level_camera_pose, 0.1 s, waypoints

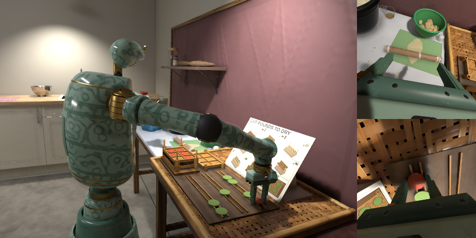R 332 504 857, -1 100 -1, -93 -2 -35, 42. L -61 359 1586, 70 64 31, 40 1 -92, 110. Base. Camera 563, 1 21 98, 100 -3 0
R583626464499600499407498465042 L485590646570564531540501408110 B500500500

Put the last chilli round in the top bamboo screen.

R583621465500600498407499464042 L485590647570564530539501408110 B500499500
